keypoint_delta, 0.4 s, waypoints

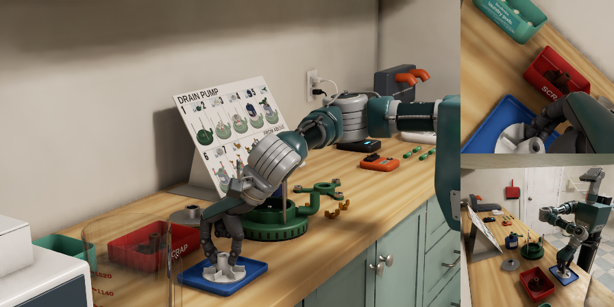R -30 482 1120, 0 100 0, -85 0 53, 20, tips 15 27 125, 24 61 126, 7 61 126, -10 40 66, -21 39 60. Camera 523, -1 25 97, 100 3 0

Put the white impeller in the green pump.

R500487500485501509514501491t501513497i499494498m500497497r500500496l501500496
